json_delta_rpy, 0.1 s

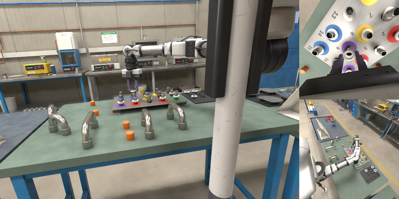R 814 290 98, 0 0 -100, -52 -85 0, 36. Base. Camera -144 342 313, 95 -14 -29, -17 -98 -6

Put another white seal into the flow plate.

{"arm": {"position": {"x": -0.2, "y": -0.8, "z": -4.0}, "grip": 0.22}}
